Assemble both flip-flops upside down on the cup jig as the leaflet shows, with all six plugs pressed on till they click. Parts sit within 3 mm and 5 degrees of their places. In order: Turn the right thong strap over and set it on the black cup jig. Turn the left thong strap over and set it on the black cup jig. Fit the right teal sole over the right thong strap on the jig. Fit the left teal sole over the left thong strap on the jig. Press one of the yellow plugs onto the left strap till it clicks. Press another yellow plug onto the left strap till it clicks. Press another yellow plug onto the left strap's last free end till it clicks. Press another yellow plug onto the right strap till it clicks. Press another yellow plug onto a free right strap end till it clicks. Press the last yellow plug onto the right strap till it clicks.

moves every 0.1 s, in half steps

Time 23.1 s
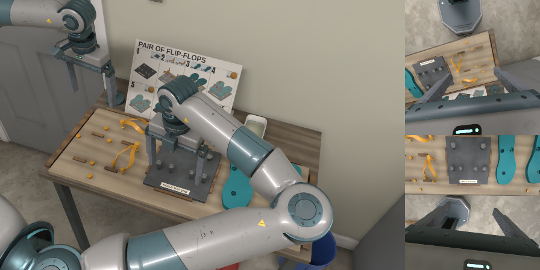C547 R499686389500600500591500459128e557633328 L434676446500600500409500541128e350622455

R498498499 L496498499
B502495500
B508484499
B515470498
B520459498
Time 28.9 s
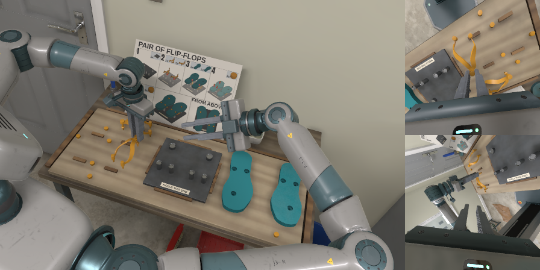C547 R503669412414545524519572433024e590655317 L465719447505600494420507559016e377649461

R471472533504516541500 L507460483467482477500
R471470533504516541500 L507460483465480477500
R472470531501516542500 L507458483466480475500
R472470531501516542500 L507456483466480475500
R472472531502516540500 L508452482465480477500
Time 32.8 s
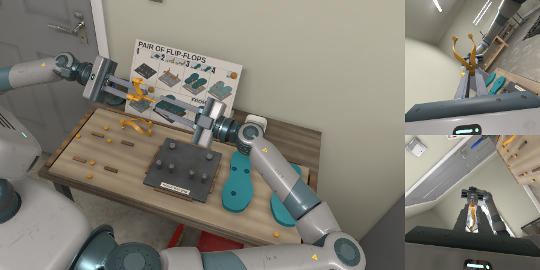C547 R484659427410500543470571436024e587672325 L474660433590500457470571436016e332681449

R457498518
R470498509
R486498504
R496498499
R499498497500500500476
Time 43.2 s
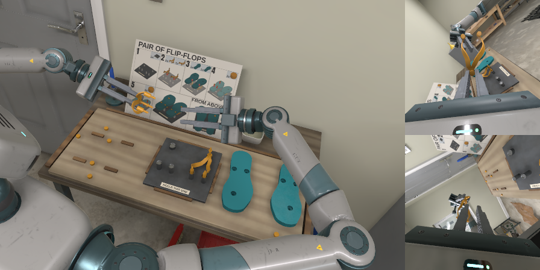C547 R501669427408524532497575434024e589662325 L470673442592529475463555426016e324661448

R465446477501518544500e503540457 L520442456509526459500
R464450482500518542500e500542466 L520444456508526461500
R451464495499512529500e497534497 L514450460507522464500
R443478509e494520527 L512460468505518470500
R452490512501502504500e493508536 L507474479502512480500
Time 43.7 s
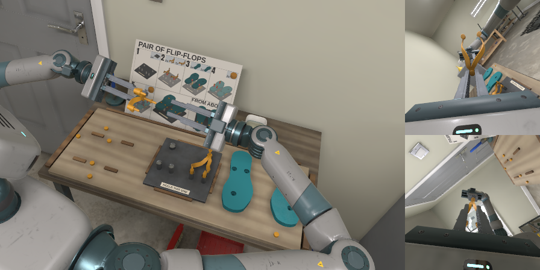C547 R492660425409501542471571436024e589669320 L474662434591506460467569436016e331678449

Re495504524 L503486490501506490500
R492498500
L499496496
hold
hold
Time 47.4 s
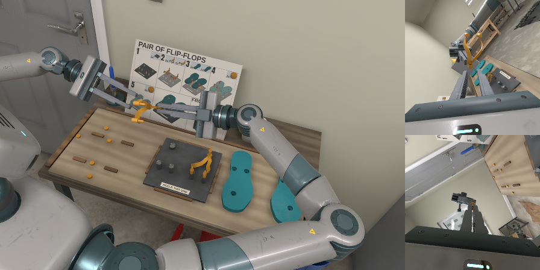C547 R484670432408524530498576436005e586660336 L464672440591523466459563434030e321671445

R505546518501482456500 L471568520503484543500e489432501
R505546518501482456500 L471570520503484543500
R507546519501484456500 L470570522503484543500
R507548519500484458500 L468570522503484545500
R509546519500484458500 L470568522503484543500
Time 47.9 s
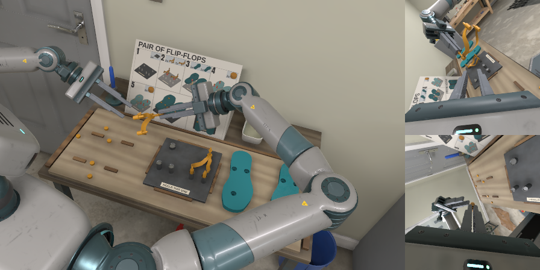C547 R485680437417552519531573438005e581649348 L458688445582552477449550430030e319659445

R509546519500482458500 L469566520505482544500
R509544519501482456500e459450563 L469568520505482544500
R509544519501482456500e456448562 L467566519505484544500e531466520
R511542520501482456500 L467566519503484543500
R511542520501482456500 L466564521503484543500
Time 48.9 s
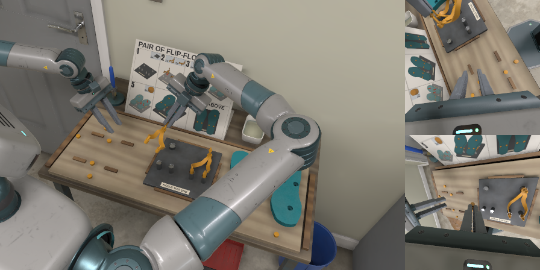C547 R490700447461592503582536456005e562631373 L444717454537593495446517418030e334648453

R512536514501484456500e438464552 L469548513505484544500e574480525
R512532514501484456500 L471548512506484542500e579482522
R514532515502484459500 L471548512504484541500
R514540517501484463500 L474554511504486535500
R511552518501486469500 L478554510502490528500
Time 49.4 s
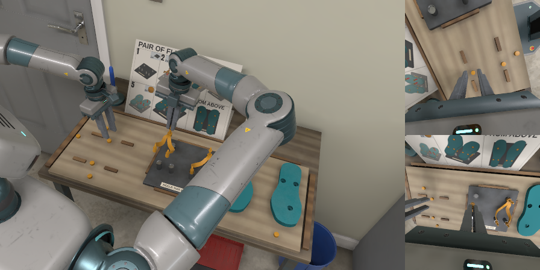C547 R493708451491600501594509468005e549625383 L437729457508600499453503412030e348645457

R507564517 L486540506503494518500
R503566516 L493520502
R503548509
hold
L499498496500500500500
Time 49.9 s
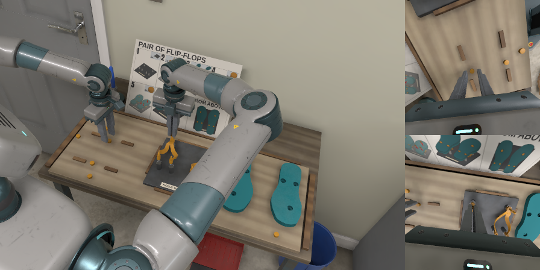C547 R494720454499600500596501471005e545630388 L435734458500600500455500410030e353647458

R499498496501500498500
hold
hold
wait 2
R501496496 L503496497
hold
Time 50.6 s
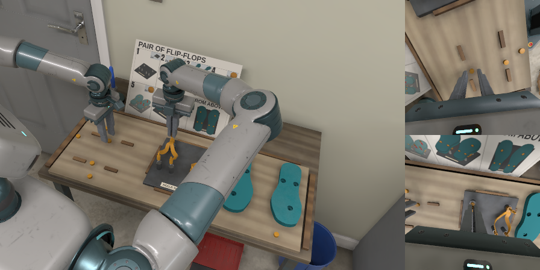C547 R493720454500600501596500471005e544630388 L435734458500600500455500410030e352647458

hold
R501498496
hold
hold
R501508496502500501500e499502502
R501518496504500499500
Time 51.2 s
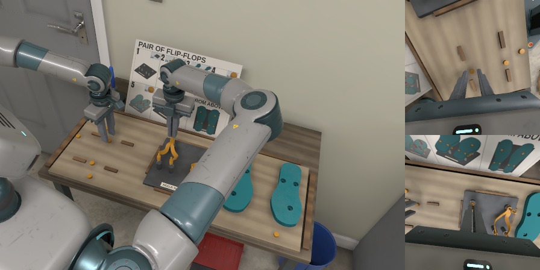C547 R494721454500600501596501471005e545630388 L436734458500600500455500410030e353647458

R501524496
R501522496502498501515
R501514498
R501506498500500500500
hold
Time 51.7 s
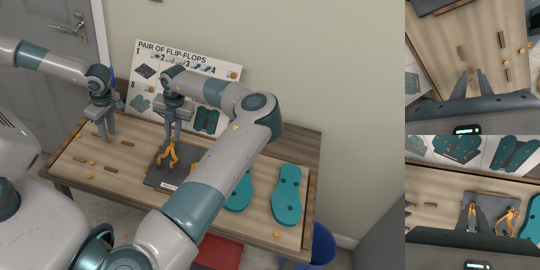C547 R494724453500600502596501471020e545631388 L436734458500600500455500410030e353647458

hold
hold
R501474496
R509450492500498500500
R536440480500496500500
R568452463500494500540
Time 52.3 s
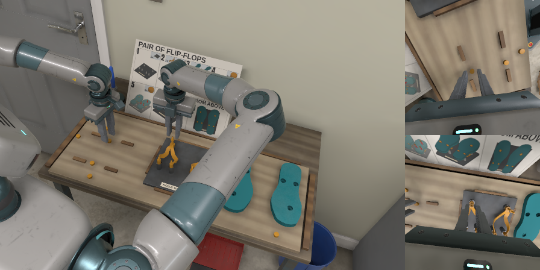C547 R495718453500600502596501472020e546628386 L436734458500600500455500410030e353647458

R595478450500494500540e567492439
R607500445498492499540e574502431
R610516442498492499539e571514432
R608524442e567518433
R608528442498494499500
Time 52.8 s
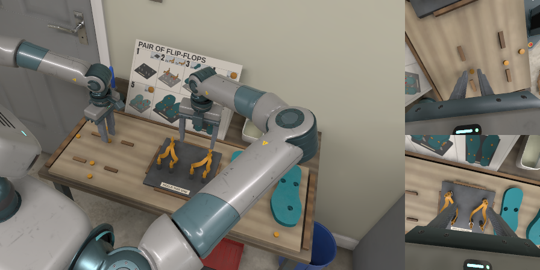C547 R518718442500600502597501477094e562628371 L436734458500600500455500410030e353647458

R608528443498494499500
R608528443498494499500
R608528443498494499500e551526430
R608530443498494499500e547524431
R603534446498492499500e541526435
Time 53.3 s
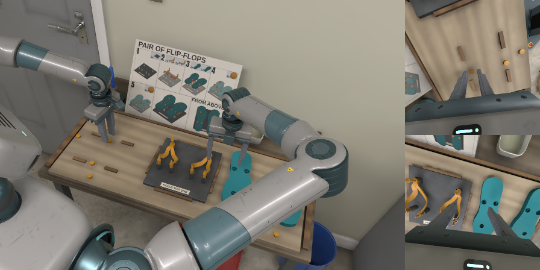C547 R542725430500600501598500482094e575633354 L436734458500600500455500410030e353647458

R585538455e533530447
R563540465e521526467
R536528480e512520483
R516512490e503510497
hold
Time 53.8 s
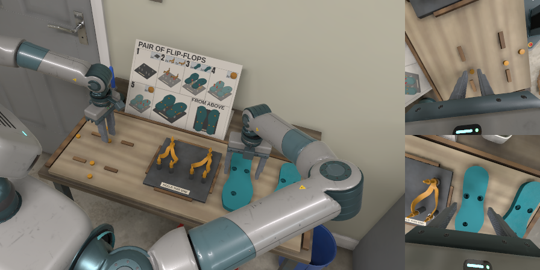C547 R555732424500600500599500485094e580637346 L436734458500600500455500410030e353647458

hold
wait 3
R497498501
R496498501
hold
hold
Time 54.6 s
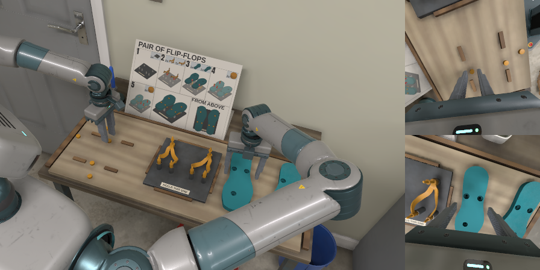C547 R555732424500600500599500484094e580637346 L436734458500600500455500410030e353647458

hold
R500516500
R500534500
R500544500500498500500
R498538499
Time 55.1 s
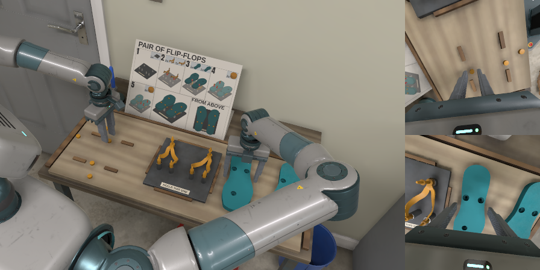C547 R555737424500600500599500485094e580640348 L436734458500600500455500410030e353647458

R498522499
L499498497
hold
R499498497500500500475
hold
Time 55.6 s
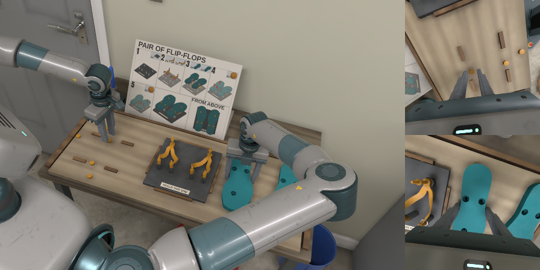C547 R554739424500600500599500485077e580642348 L436734458500600500455500410030e353647458

hold
hold
R500494500
R498472499
R496444499
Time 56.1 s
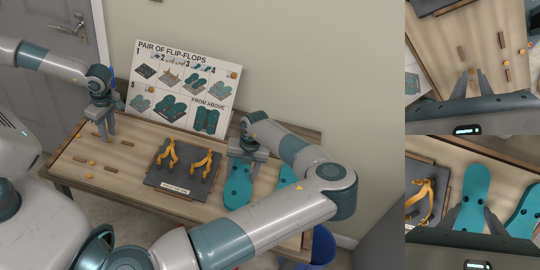C547 R555737424500600500599500485072e580641348 L436734458500600500455500410030e353647458

R481412500501500498497e492452498
R469396499500504500500
R466414502500516500500
R475448500500530500500
R484478499500542500500
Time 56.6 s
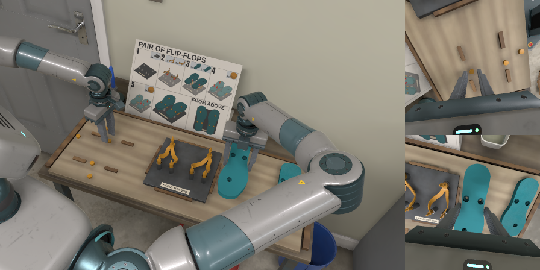C547 R549721424500600500597500474070e579632347 L436734458500600500455500410030e353647458

R488488498500546500500
R488488498500548500500
R485488500500546500500e493488510
R485488500500546500500e490484513
R485488500499546502500
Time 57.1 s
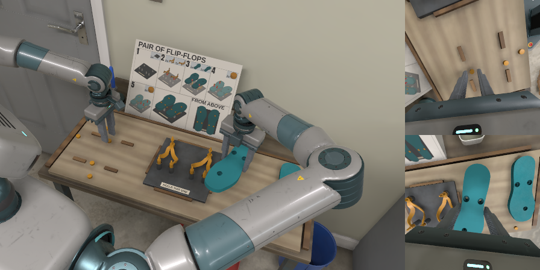C547 R547719425500600500581500442070e578629348 L436734458500600500455500410030e353647458

R485488500499548502500
R485490500500548500500
R484490499500546500500
R484492499500546500500
R482492498500546500500
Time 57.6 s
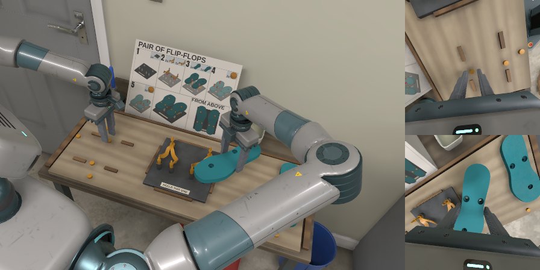C547 R544717425500600500556500417070e576627349 L436734458500600500455500410030e353647458

R484492499500548500500
R483492501500548500500e490486513
R483492501500546500500e490486512
R481492500500546500500e490488513
R480492498500546500500e490490513
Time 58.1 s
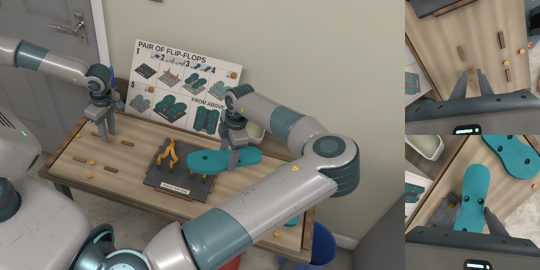C547 R540716425500600500523500403070e575624351 L436734458500600500455500410030e353647458

R480494498500546500500e490490513
R479494500500546500500e490490513
R479496500502548501500e490490513
R479494502502548501500
R479494500500548500500
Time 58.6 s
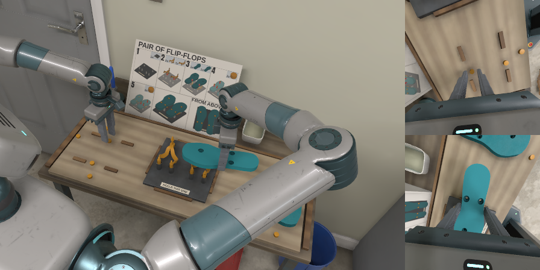C547 R536716426500600501487501401070e573621353 L436734458500600500455500410030e353647458

R481496500500546500500
R482496498500546500500
R482496498500546500500
R482496498500546500500
R481496500500546500500e485488514
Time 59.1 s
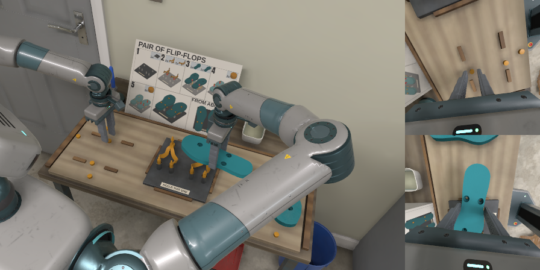C547 R532715426500600500453500412070e571619355 L436734458500600500455500410030e353647458

R481496500502546501500e485486514
R483496501502548501500e486486512
R484496499500548500500
R484498499500548500500
R485496500500546500500
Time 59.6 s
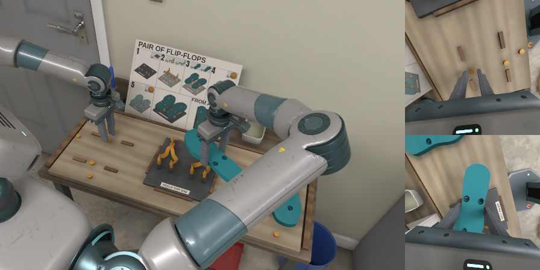C547 R528715426500600500425500434070e568615357 L436734458500600500455500410030e353647458

R485498500500546500500e501514509
R486498498500546500500e504518508
R486498498500546500500e500512508
R488498498500548500500e493498510
R487498500502548501500e490494512
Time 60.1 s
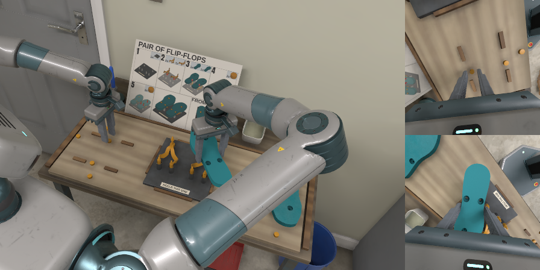C547 R525715426500600500406500465070e567616358 L436734458500600500455500410030e353647458

R487498500502546501500e491492510
R486498498500546500500
R482498498500546500500
R477500499500548500500
R475504500500546500500
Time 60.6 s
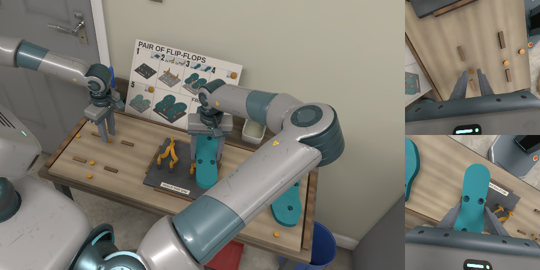C547 R522715426500600500400500500070e565614360 L436734458500600500455500410030e353647458

R477508501500546500500e494516519
R481508500500540500500e500522515
R490508499502534501500
R496504499502520501500
hold
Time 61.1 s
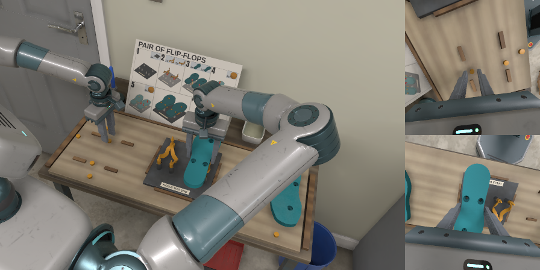C547 R519717427500600501403500526070e564615362 L436734458500600500455500410030e353647458

R499500497500502500500
hold
hold
R501508498
R501516496498502499500
R501522496
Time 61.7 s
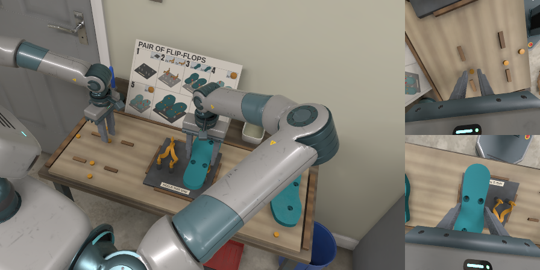C547 R519719427500600500404500527070e564616363 L436734458500600500455500410030e353647458

R501518498498502499508
R501510498500500500500
hold
hold
hold
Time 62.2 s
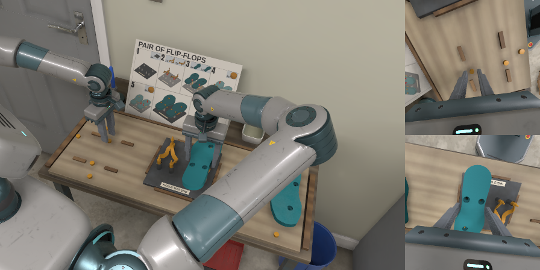C547 R519721427500600499404500527078e564618364 L436734458500600500455500410030e353647458

R498500499
R498502499500500500503
R498504499500500500503
R501504498
R501504498
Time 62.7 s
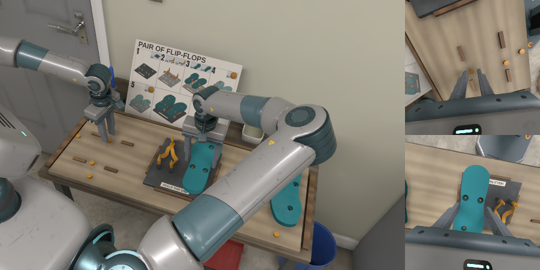C547 R519722427500600499404500527081e564618364 L436734458500600500455500410030e353647458

R501504498
R499504497
R499504497500500500511
R499504497
R501504498
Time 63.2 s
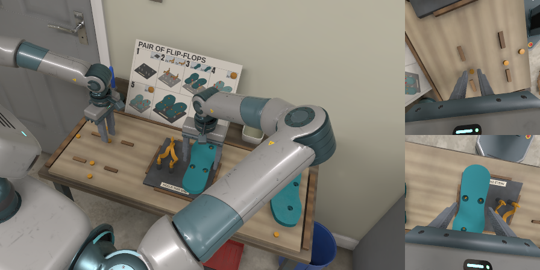C547 R519724427500600499404500527092e564619365 L436734458500600500455500410030e353647458

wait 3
R499498497
hold
R499484497
R501460498
R516436495
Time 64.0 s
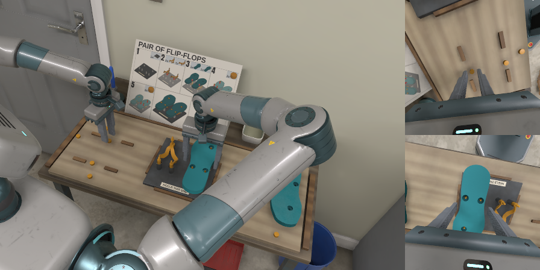C547 R519722427500600499404500527092e564618364 L436734458500600500455500410030e353647458

R541422490
R574436483502502501503e528480444
R599466478
R617498476
R621520475e551548443
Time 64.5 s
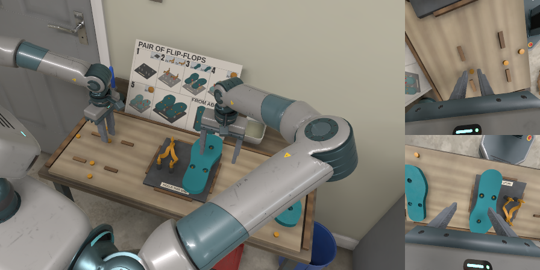C547 R535711424500600500404500527095e571615351 L436734458500600500455500410030e353647458

R621528475e550560447
R620532477e545560451
R621532475
R621532475501502498500
R619532474
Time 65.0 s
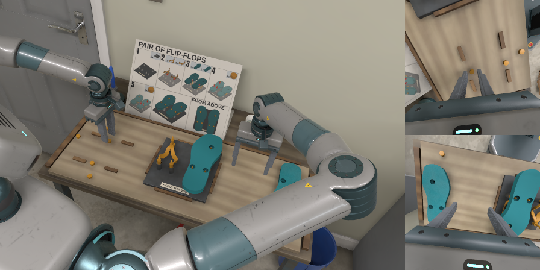C547 R562718419499600500404499528095e581627339 L436734458500600500455500410030e353647458

R620532477
R618534478
R618536478e518552476
R605540478
R585542483
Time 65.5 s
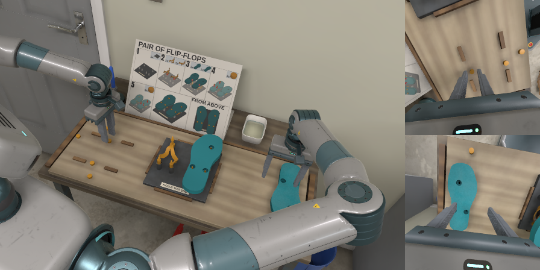C547 R587726415499600500404499528095e585636332 L436734458500600500455500410030e353647458

R556536488
R527520494
hold
hold
hold
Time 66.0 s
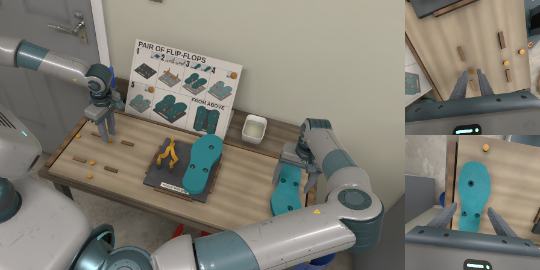C547 R595731414500600500404500528095e586640331 L436734458500600500455500410030e353647458

hold
R499518502501502498500
R499536504
R499544504
R499536502
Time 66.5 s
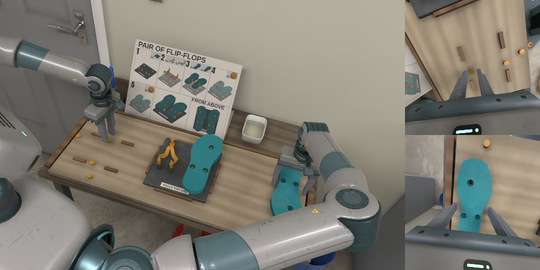C547 R595736414500600500404500529095e586642333 L436734458500600500455500410030e353647458

R498522499
hold
hold
R498498499500500500474
hold
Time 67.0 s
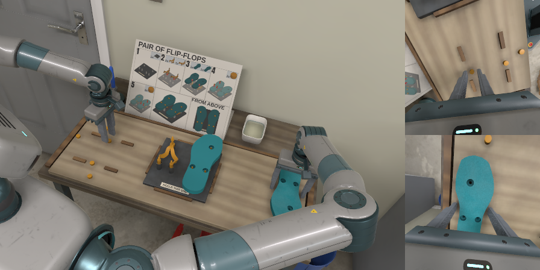C547 R595739414501600500404501529087e586644333 L436734458500600500455500410030e353647458

hold
hold
R499494497
R499478497500496500500
R496460499500490500500
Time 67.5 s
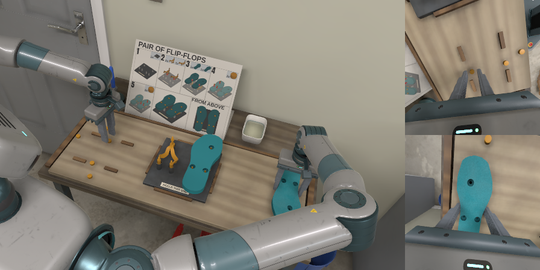C547 R595739414500600500404500529072e586643333 L436734458500600500455500410030e353647458

R491442501502476501497
R483436501500464500500
R474438502500456500500
R465444506500454500500e494472506
R460452508500454500500
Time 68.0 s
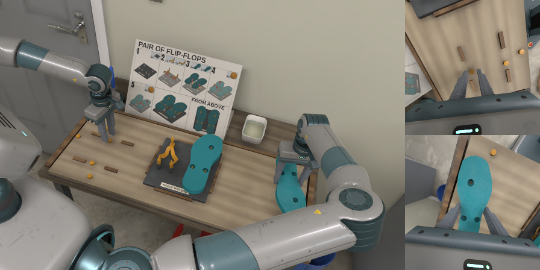C547 R592727415500600501400500503070e586639331 L436734458500600500455500410030e353647458

R455460509500454500500
R451468508500454500500
R447472509500454500500
R442474511498454499500
R438476512498454499500
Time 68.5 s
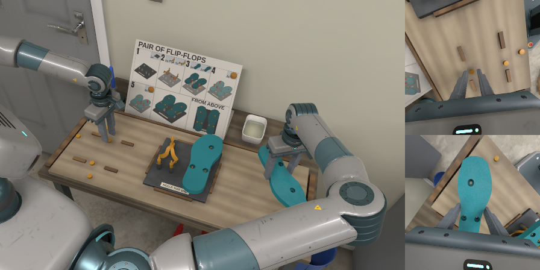C547 R581720417500600501405501469070e585635333 L436734458500600500455500410030e353647458

R433478513500454500500
R429480512500454500500
R429482513500452500500
R429482513500452500500e485486533
R429482513499454502500e485486533
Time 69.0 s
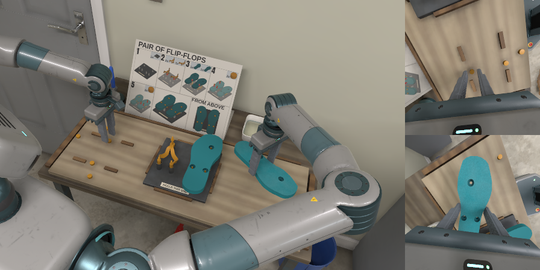C547 R567716420501600501422501437070e583632337 L436734458500600500455500410030e353647458

R429480513499454502500e485488535
R427480513500454500500e484490537
R427482513500454500500e482488538
R429482513500454500500
R429482513499454502500
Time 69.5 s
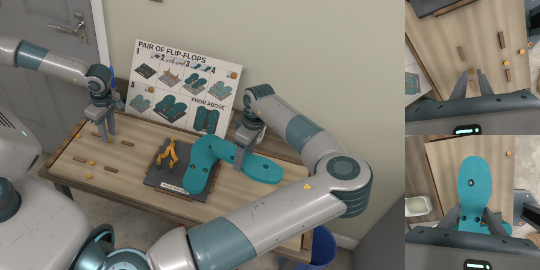C547 R551713423501600500449501414070e580629344 L436734458500600500455500410030e353647458

R429480513500454500500
R429482513500454500500
R429482513500452500500
R429482513500452500500
R429482512500454500500
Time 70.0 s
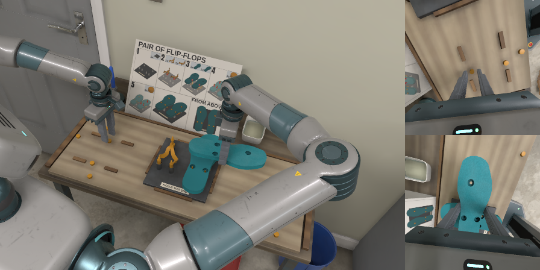C547 R536709426501600500482501402070e575627352 L436734458500600500455500410030e353647458

R429482513500454500500e472488544
R429482513499454502500
R429480513500454500500
R429480513500454500500
R429482513500454500500
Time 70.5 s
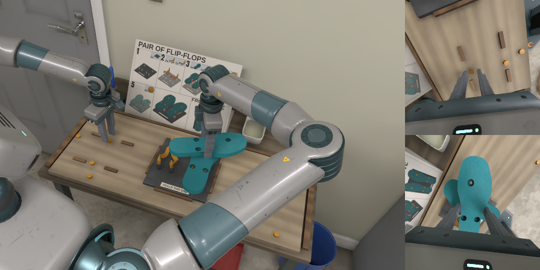C547 R520705430501600500517500401070e569625360 L436734458500600500455500410030e353647458

R429484512500454500500
R431484512500454500500
R434486511500452500500e466496542
R438492512500452500500e466498542
R445498510500454500500e469504539
